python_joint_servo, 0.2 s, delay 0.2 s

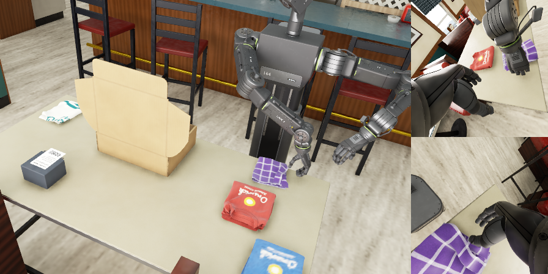R joints 77 -20 -115 63 91 -56 -15, 372 191 46, 8 -44 -89, -16 88 -45, 29, tips 13 19 105, 18 60 105, 4 60 105, -11 60 102, -24 62 92. L joints 102 91 -112 112 108 -50 -37, 427 357 212, 0 0 -100, -65 76 0, 59, tips 13 -4 105, 18 -75 106, 3 -75 105, -10 -76 102, -23 -77 91. Torso joints 783. Base. Camera 1671 240 1031, -77 -28 -58, -40 91 9
right.servo_j([1.342, -0.349, -2.011, 1.107, 1.580, -0.976, -0.257])
right.gripper.move(0.029)
right.move_thumb(0.013, 0.019, 0.105)
right.move_index(0.018, 0.060, 0.105)
right.move_middle(0.004, 0.060, 0.105)
right.move_ring(-0.011, 0.060, 0.102)
right.move_little(-0.024, 0.062, 0.092)
left.servo_j([1.785, 1.584, -1.954, 1.962, 1.880, -0.865, -0.651])
left.gripper.move(0.059)
left.move_thumb(0.013, -0.004, 0.105)
left.move_index(0.018, -0.075, 0.106)
left.move_middle(0.003, -0.075, 0.105)
left.move_ring(-0.010, -0.076, 0.102)
left.move_little(-0.023, -0.077, 0.091)
torso.move(0.783)
base.move(0.000, 0.000, 0.000)

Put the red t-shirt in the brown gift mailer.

right.servo_j([1.341, -0.341, -1.993, 1.118, 1.567, -0.976, -0.250])
right.move_thumb(0.013, 0.018, 0.105)
right.move_index(0.018, 0.061, 0.105)
right.move_middle(0.004, 0.061, 0.105)
right.move_ring(-0.011, 0.062, 0.102)
right.move_little(-0.023, 0.063, 0.092)
left.servo_j([1.786, 1.584, -1.953, 1.962, 1.881, -0.867, -0.650])
left.gripper.move(0.060)
left.move_thumb(0.013, -0.003, 0.105)
left.move_index(0.017, -0.075, 0.106)
left.move_middle(0.003, -0.076, 0.105)
